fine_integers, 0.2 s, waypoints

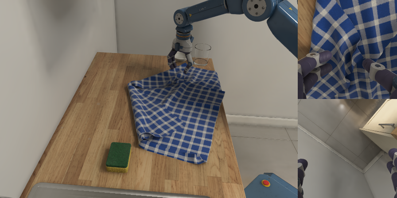R 693 -256 227, -2 7 -100, 5 100 7, 126, tips 0 -75 146, 12 74 147, -12 74 147. L 666 269 60, 0 0 -100, -99 -14 0, 49, tips 0 33 145, 12 -33 146, -12 -33 146. Camera -14 1048 646, 60 -53 -60, -65 -76 2
69334,-25609,22748,-697,-31142,-1114,12610,0,-7495,14556,1151,7376,14669,-1151,7377,14668,66563,26882,6044,-23684,20633,25,4906,0,3346,14531,1151,-3281,14638,-1151,-3261,14631

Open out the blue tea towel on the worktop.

69375,-25576,22758,-699,-31143,-1107,12610,0,-7487,14559,1151,7360,14675,-1151,7360,14675,66181,26798,5732,-23414,20965,38,2820,0,2246,14531,1152,-2081,14638,-1152,-2060,14631
